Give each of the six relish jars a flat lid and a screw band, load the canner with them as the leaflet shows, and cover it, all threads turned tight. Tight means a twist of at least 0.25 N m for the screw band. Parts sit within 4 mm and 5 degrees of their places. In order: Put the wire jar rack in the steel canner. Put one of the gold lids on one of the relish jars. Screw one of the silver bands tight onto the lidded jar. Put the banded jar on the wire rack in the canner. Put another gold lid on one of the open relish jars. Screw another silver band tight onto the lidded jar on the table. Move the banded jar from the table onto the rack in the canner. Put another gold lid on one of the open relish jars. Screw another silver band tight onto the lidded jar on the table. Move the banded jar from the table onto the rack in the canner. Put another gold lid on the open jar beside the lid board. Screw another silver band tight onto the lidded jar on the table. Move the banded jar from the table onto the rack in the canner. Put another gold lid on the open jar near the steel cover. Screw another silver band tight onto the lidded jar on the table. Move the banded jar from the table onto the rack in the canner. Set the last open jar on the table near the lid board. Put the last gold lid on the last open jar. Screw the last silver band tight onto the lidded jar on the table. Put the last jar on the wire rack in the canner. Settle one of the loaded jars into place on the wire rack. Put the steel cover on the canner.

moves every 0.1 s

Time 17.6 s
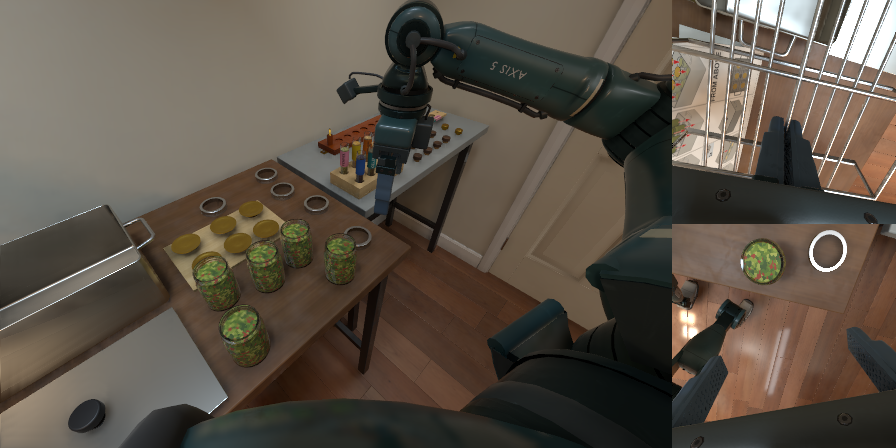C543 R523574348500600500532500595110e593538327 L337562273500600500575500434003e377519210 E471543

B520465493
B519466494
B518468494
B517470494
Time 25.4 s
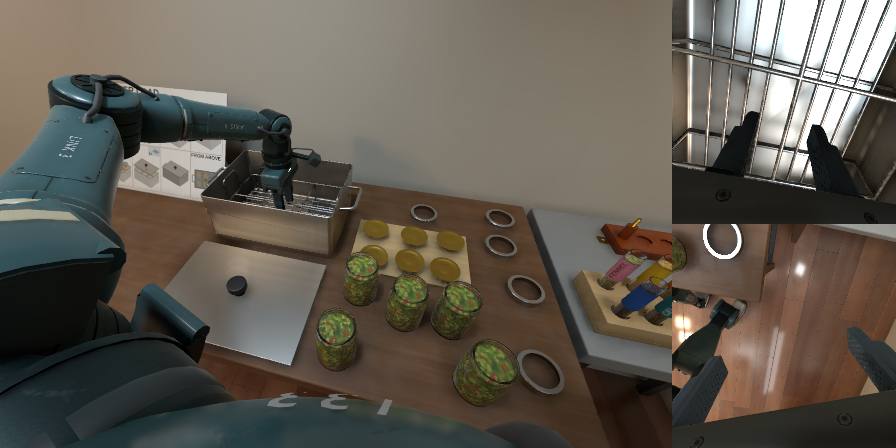C543 R615575268500600500599500517110e630538196 L466623394500600500476500403045e427540337 E533543

L500484500
L500470500
L501458500
L505448499500498500500
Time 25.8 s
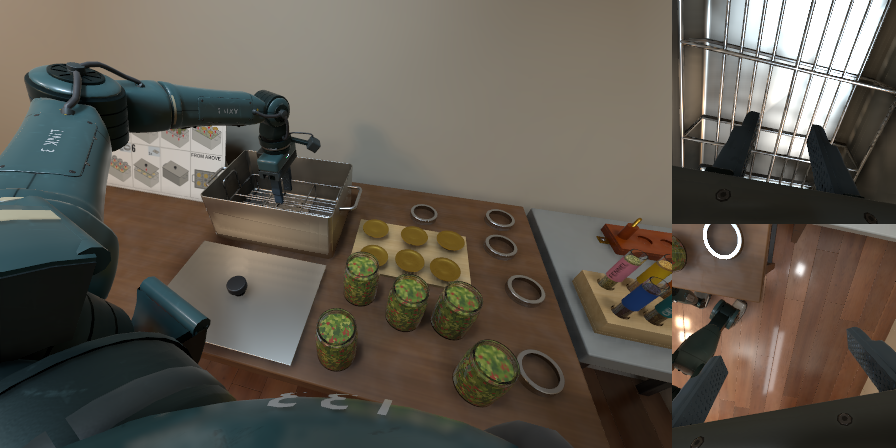C543 R615575268500600500599500517110e630538196 L467612394500600500476500403045e424537336 E533543

L512447497500495500510e500480497
L530460493500489500500e513479502
L547476489499483500515e526485508
L557490487499479500500e533490510
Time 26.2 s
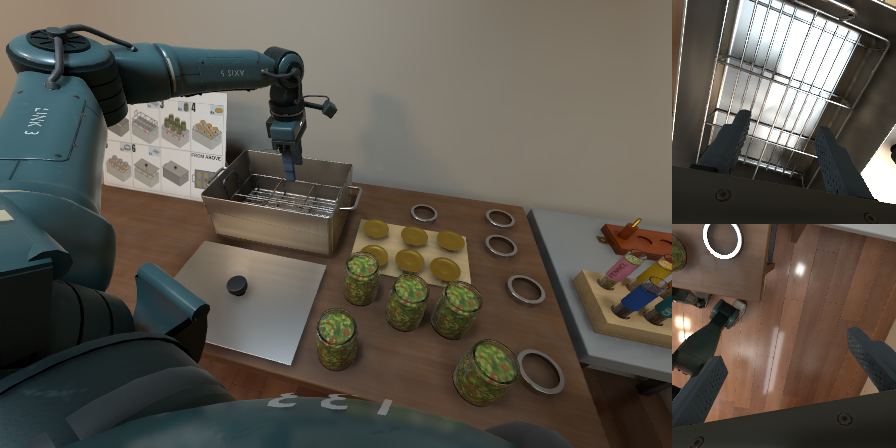C543 R615574268500600500599500517110e630538196 L479594392500600500492500400064e429529337 E533543

L559497487500478500509
L559500487500478500500
L558500487500478500507
L554500488500479499500
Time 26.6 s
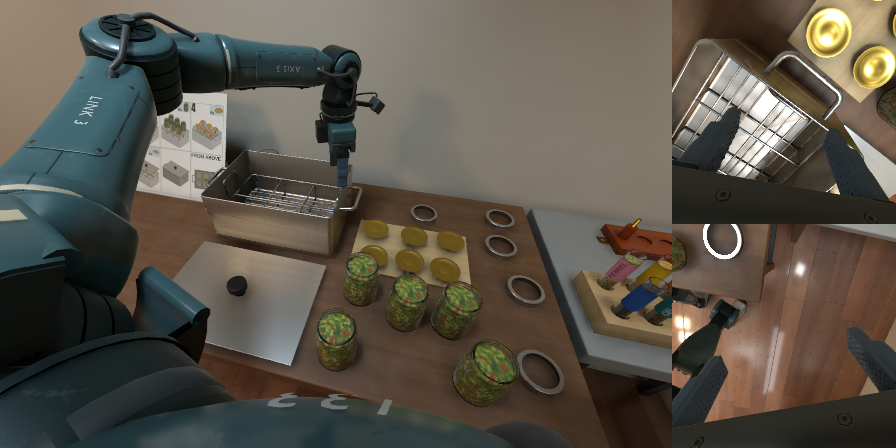C543 R615575268500600500599500517110e630539196 L504594386499600499524500403079e446527341 E533543

L548500489501482499500
L534501492501487499500
L521500495500492500500
L509499498
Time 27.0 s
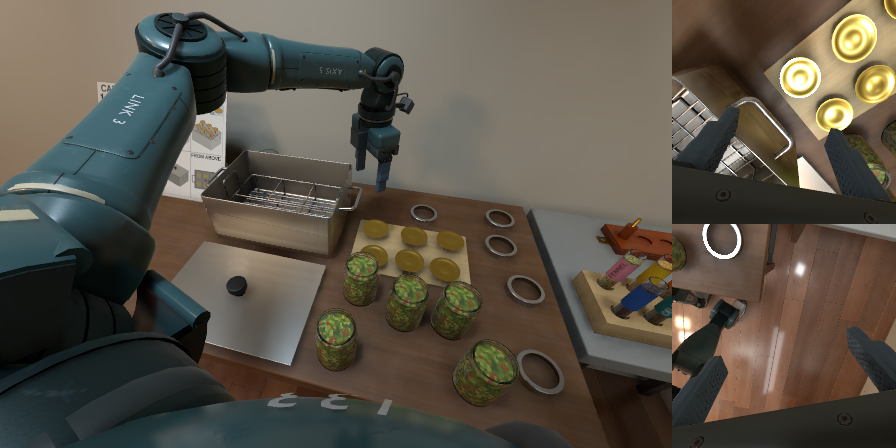C543 R615575268500600500599500517110e630539196 L519594383500600500544500410079e458527342 E533543

L503500499500499500503
hold
hold
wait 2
B500499500
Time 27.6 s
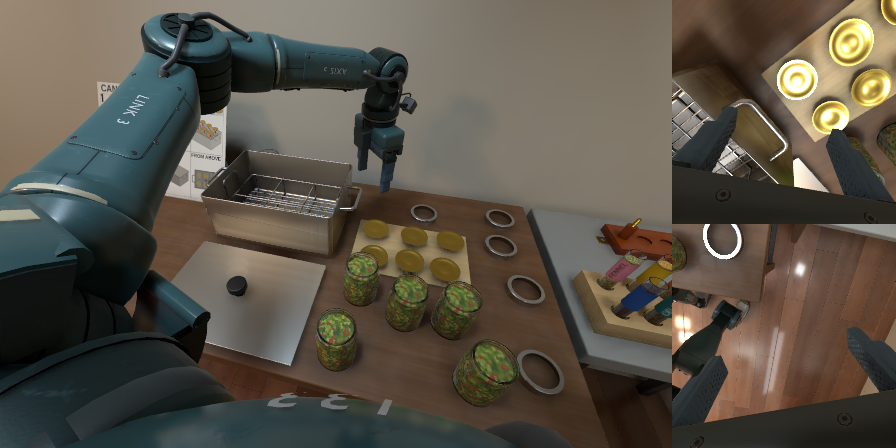C543 R615575268500600500599500517110e630539196 L520594383500600500545500411082e459527342 E533543

B502494500
B504486500
B506479500
B507473499
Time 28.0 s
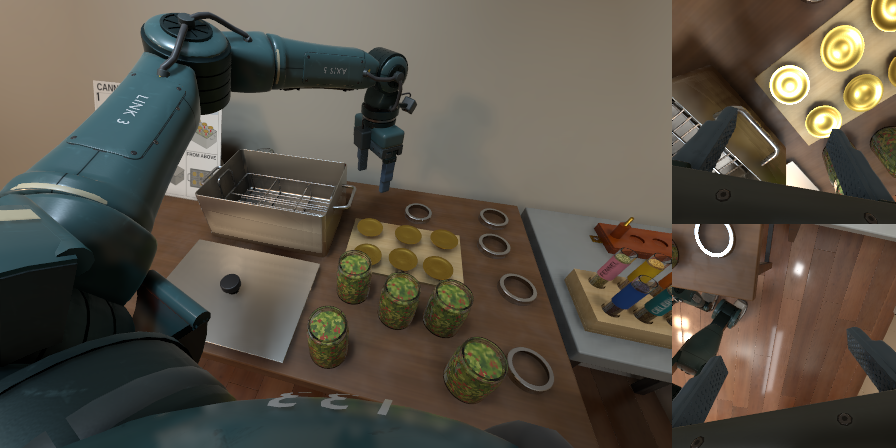C543 R615575268500600500599500517110e631538196 L520594383500600500545500411082e459527342 E533543

B508469499
B508467499
B509467500
B509468499
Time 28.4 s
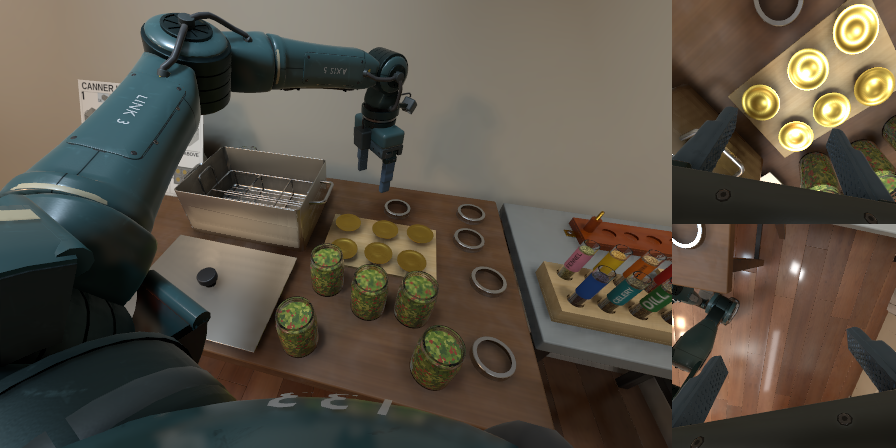C543 R615575268500600500599500517110e630539196 L520594383500600500545500410082e459527342 E533543

B508470499
B506474499
B505480500
B504487500
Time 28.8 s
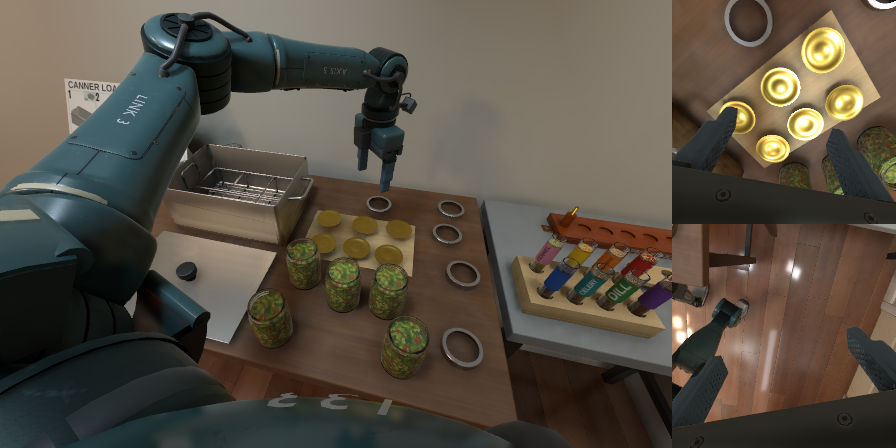C543 R615575268500600500599500517110e630539196 L520594383499600500545500410082e459527342 E533543

hold
hold
hold
hold
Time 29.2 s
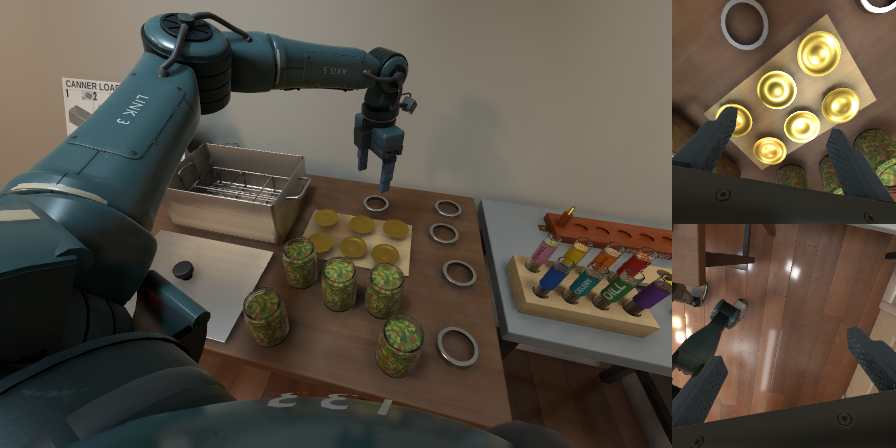C543 R616575268500600500599500517110e631539196 L520594383500600500545500411082e459527342 E533543

hold
hold
hold
L499506500
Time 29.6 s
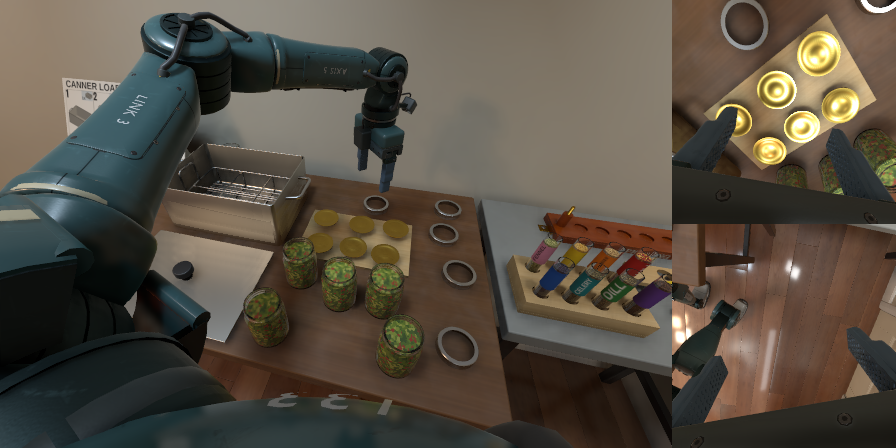C543 R615575268500600500599500517110e630539196 L520594383500600500545500410082e459527342 E533543

L499514501
L498527502
L497537503
L496542503
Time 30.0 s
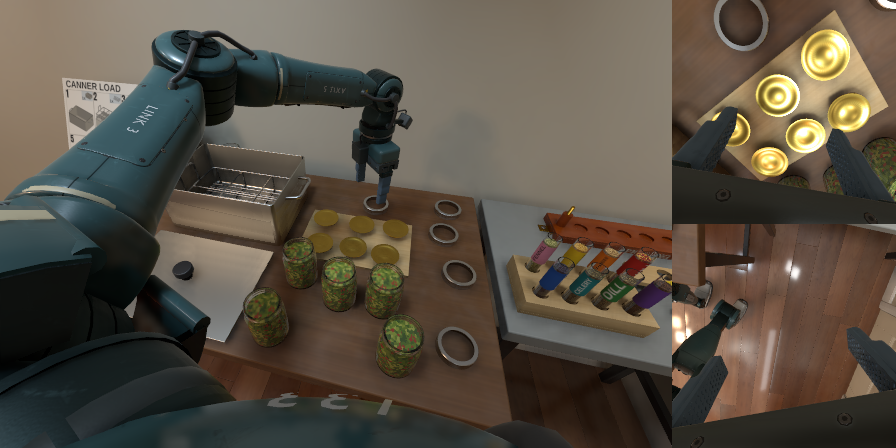C543 R615575268500600500599500517110e630539196 L519604383499600500545500411082e459532343 E533543

L497541503500499499500
L498531502
L499519502
L499508501
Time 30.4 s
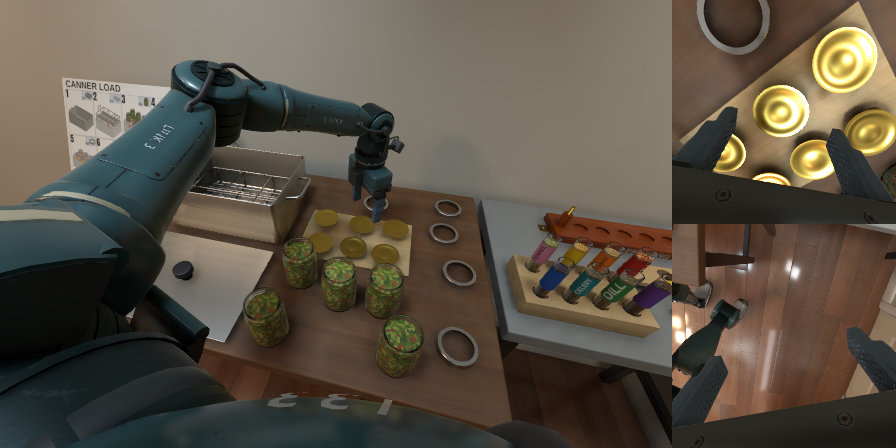C543 R615575268500600500599500517110e630539196 L518618384500600500545500411082e460539343 E533543

hold
hold
hold
L498507499
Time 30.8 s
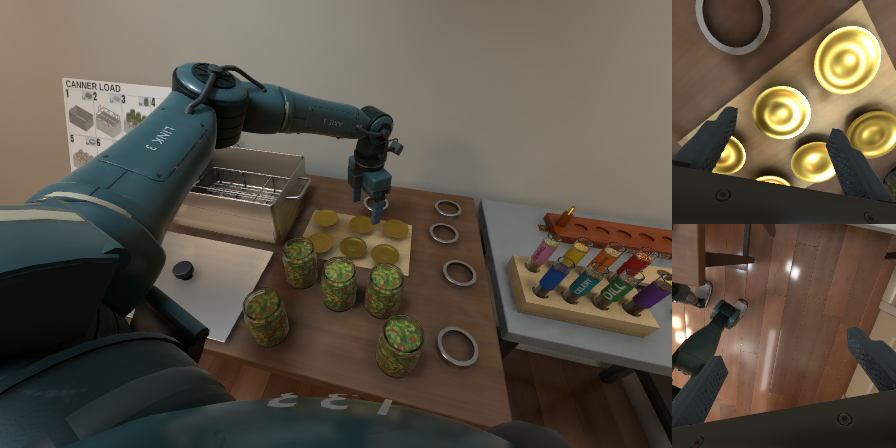C543 R615575268500600500599500517110e630539196 L518618384500600500545500411082e460539343 E533543

L497515499
L496523499
L497526499
L498521499
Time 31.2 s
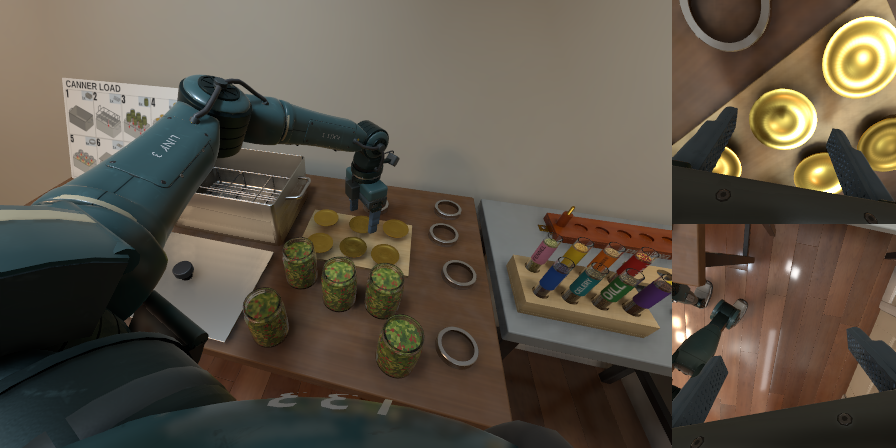C543 R615575268500600500599500517110e630539196 L517627384500600500546500411082e460543344 E533543

L499512500
L500505500
hold
hold
L500500500500500500468
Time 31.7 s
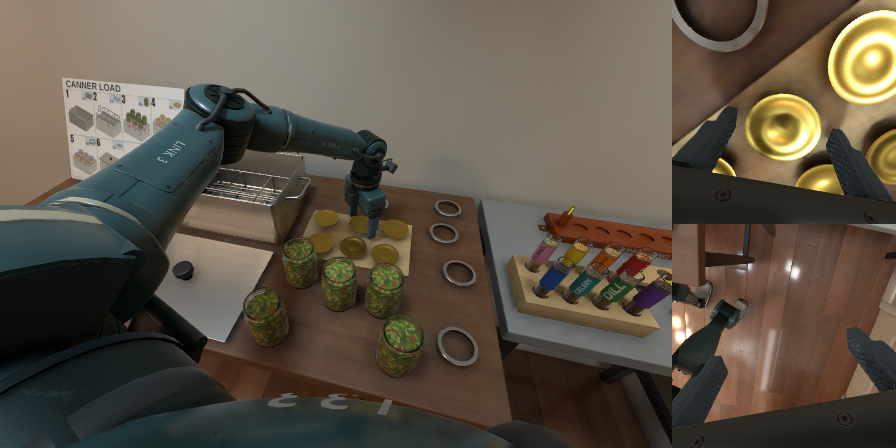C543 R615575268500600500599500517110e630539196 L516630384500600500545500411082e461545343 E533543

hold
hold
hold
hold
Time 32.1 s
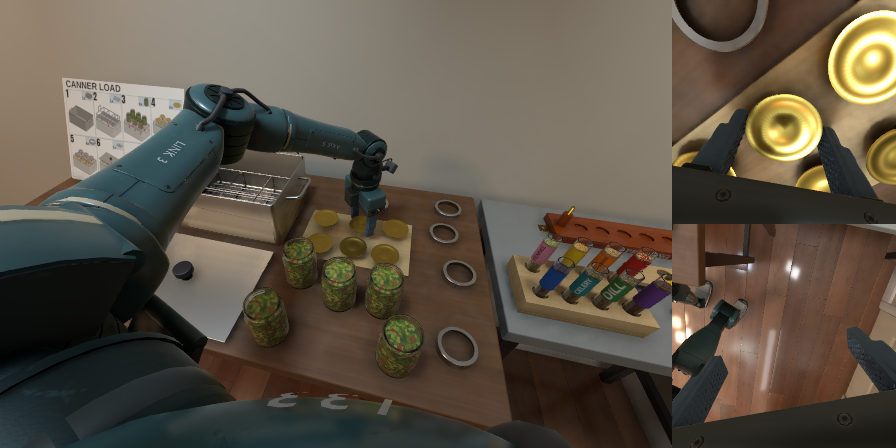C543 R615575268500600500599500517110e630539196 L516630384500600500545500411064e461545343 E533543

hold
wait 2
L500492500
L500482497
L501467489500497500500e491476500
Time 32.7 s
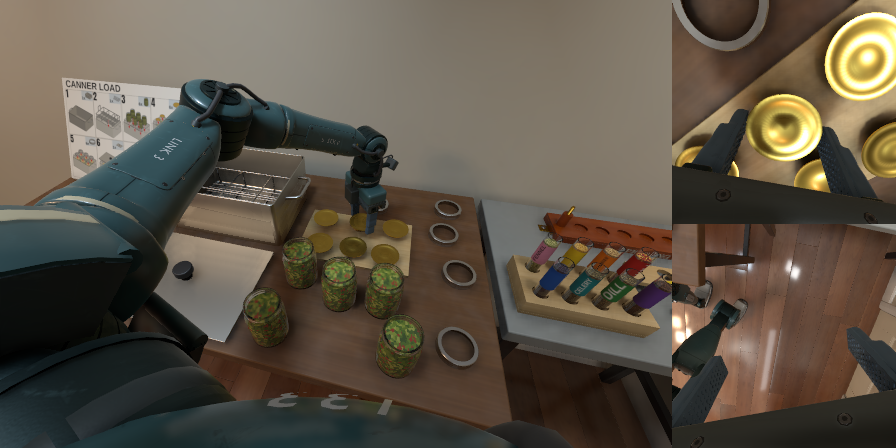C543 R615575268500600500599500517110e630539196 L516627383500600500545500411064e460543343 E533543

L502456479500495500500
L503449470500493500500
L503450462499491501500
L504457453499488501500
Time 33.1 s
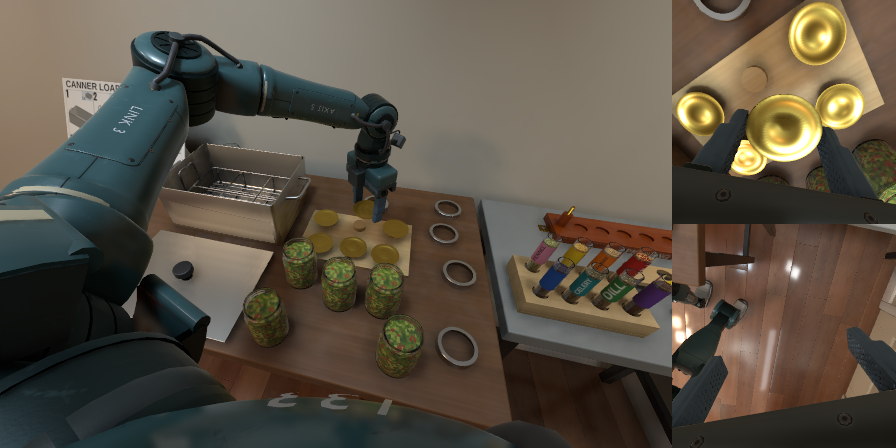C543 R615575268500600500599500517110e630539196 L518606371500600501554500416064e452529342 E533543

L506468445499487500500
L506482438499486500500e494479494
L507493434499484500500
L507499433499484500500
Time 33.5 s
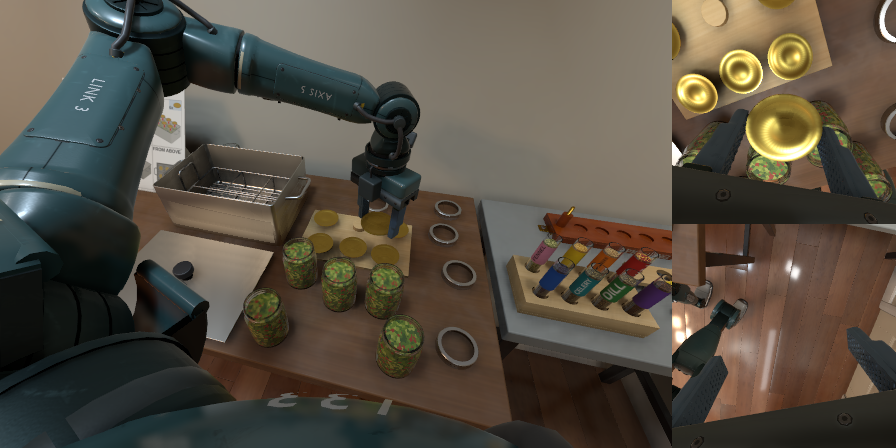C543 R615575268500600500599500517110e630539196 L521597346500600501571500429064e450520340 E533543

L507500433499484500500
L507500433499484500500
L507501433499484500500e527484494
L507501436499485500500
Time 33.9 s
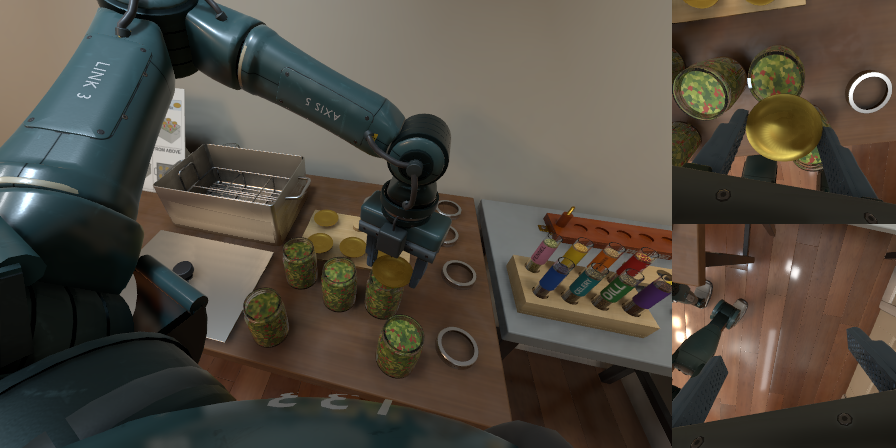C543 R615575268500600500599500517110e630539196 L524597318500600500585500448064e457514338 E533543

L506501443499487500500
L504501458499490500500
L503501474499494500500
L502500487499497500500
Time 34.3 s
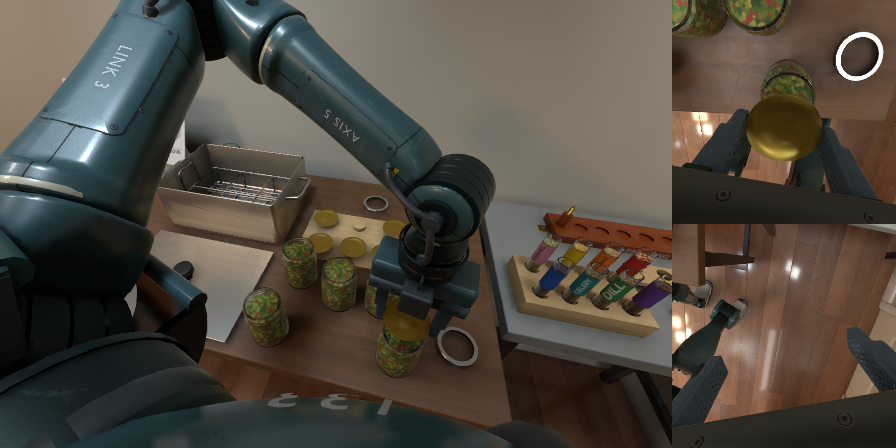C543 R615575268500600500599500517110e630539196 L526597300500600500592500461064e468510335 E533543

hold
hold
hold
L501504502
L502510505
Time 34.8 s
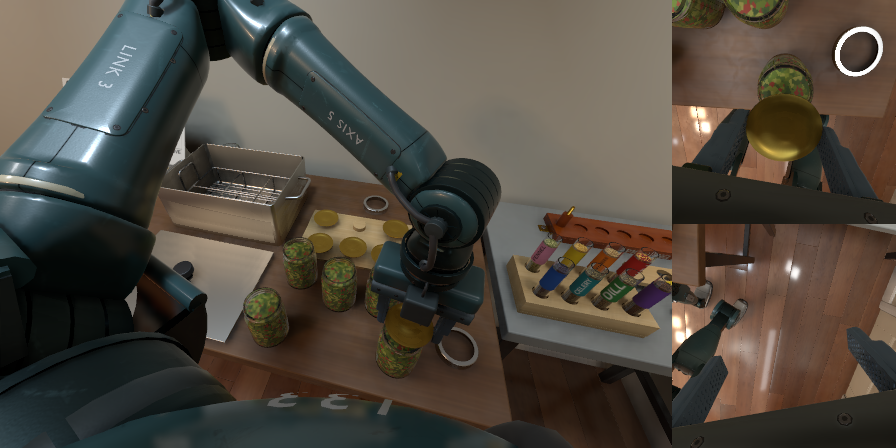C543 R615575268500600500599500517110e630539196 L526598299500600500592500462064e469510335 E533543

L502518508
L502523509
L502522507
L502517503
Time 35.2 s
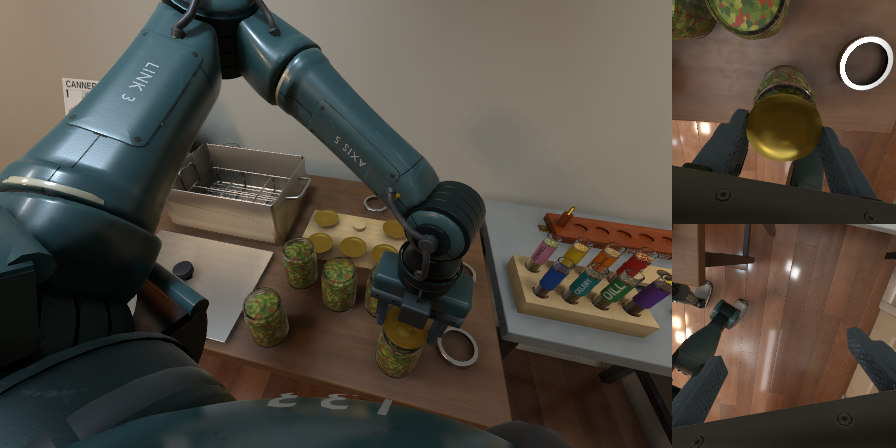C543 R615575268500600500599500517110e630539196 L527606302500600499592500462064e471515337 E533543

L500511501
L500506501
hold
L500500500500500500516
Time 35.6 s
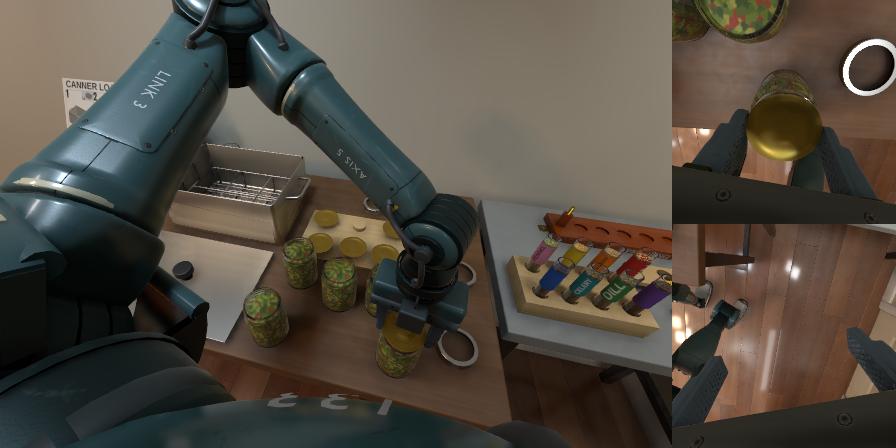C543 R615575268500600500599500517110e630539196 L527610302500600500592500462064e472517337 E533543

hold
hold
L500500500
hold
hold
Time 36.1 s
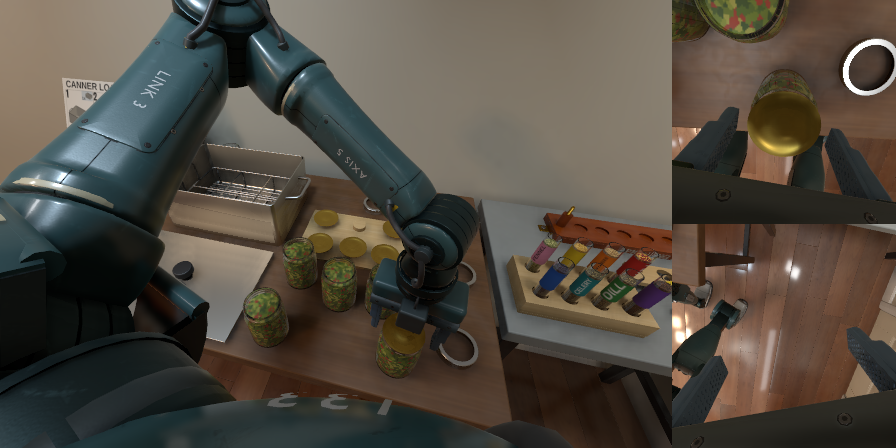C543 R615575268500600500599500517110e630539196 L527610302500600500592500462080e472517337 E533543

L500493500
L502484500500499500500e496488496
L510471502500494500500
L521464504500488500506
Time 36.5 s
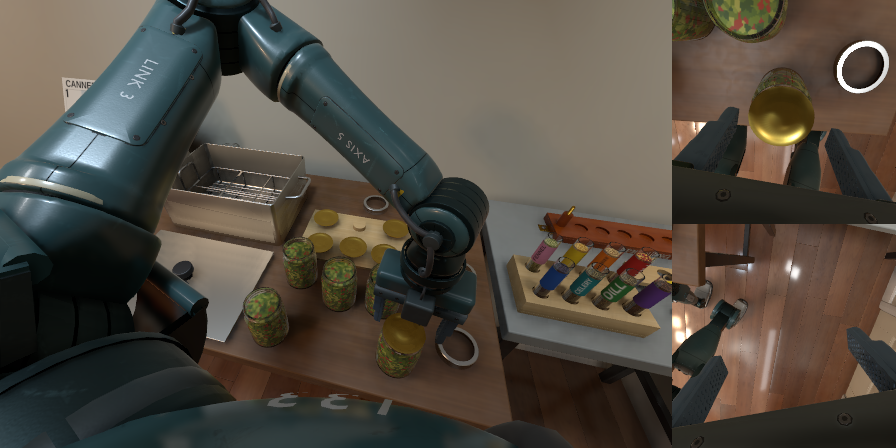C543 R615575268500600500599500517110e630538196 L529603303500600500594500465080e471513336 E533543

L538472508500478500500
L550490510500471500504
L548516510500472500500
L539538508500478499500
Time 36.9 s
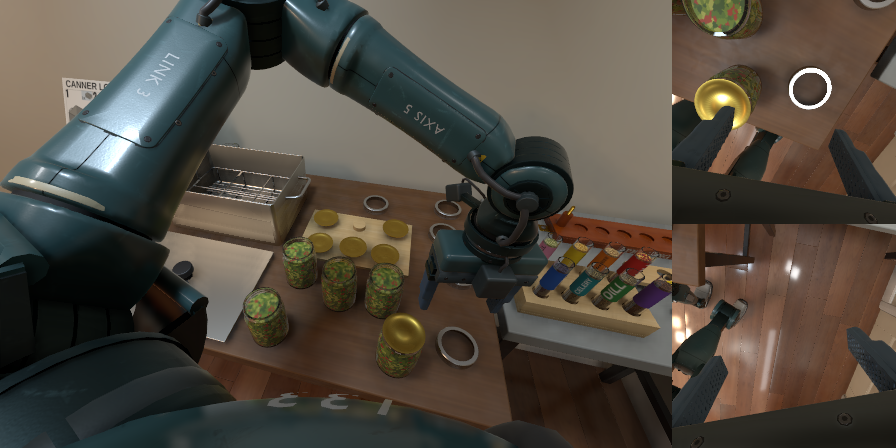C543 R615575268500600500599500517110e630538196 L547598307499600500600501501087e483512332 E533543

L525549506500485499500
L515549503501491499500
L508538502501495499500
L505524501
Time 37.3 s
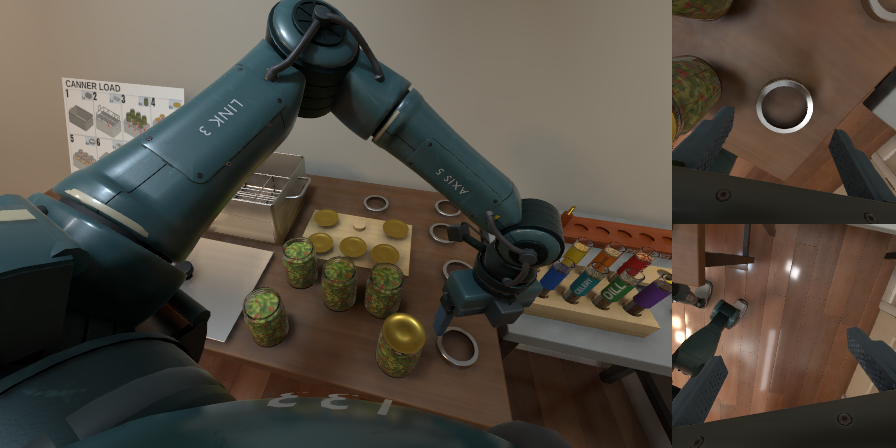C543 R615575268500600500599500517110e630538196 L555617309500600500598500517087e494524331 E533543

L502511501500499500500
hold
hold
L500500500
L500501500
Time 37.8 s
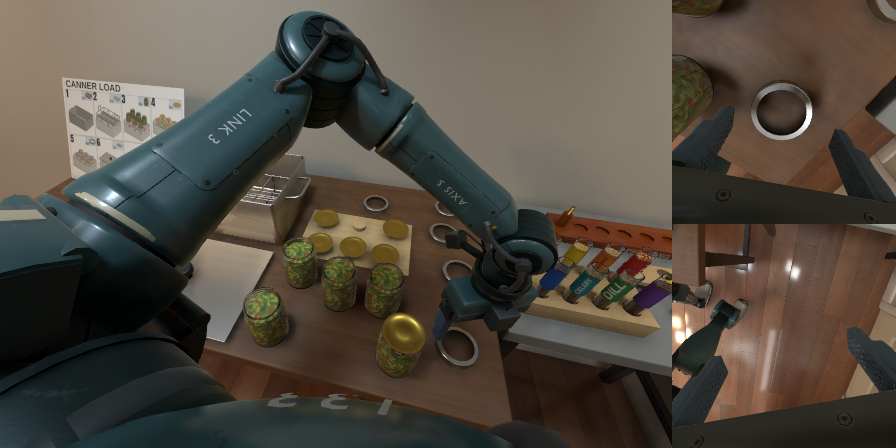C543 R615575268500600500599500517110e630538196 L556620309500600500598500518087e496526331 E533543

L500505499
L500510497
L500518496
L500525496
